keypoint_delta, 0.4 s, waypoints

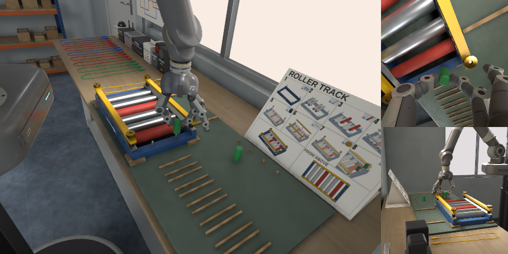R -10 426 625, 0 100 0, 100 0 6, 19, tips 0 -23 175, 30 94 176, 0 20 177, -30 94 177. Base. Camera 1363, 5 58 81, 100 -8 0

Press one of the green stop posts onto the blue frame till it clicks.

R498507501516500500487500498t500521491i500500500m500467484r500500500 B500500500
